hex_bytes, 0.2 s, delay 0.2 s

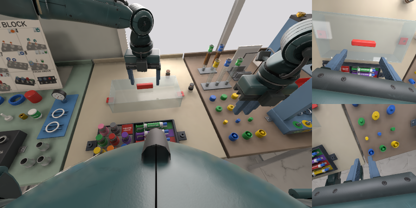R 264 317 224, 0 100 0, 100 0 1, 22. L -42 333 372, 1 100 -2, 100 -1 -3, 87. Base. Head 0 52. Camera 1313, 0 79 62, 100 0 0

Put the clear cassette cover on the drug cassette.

800800800800800800CD48187FB7F77F18137DD355800800800800800
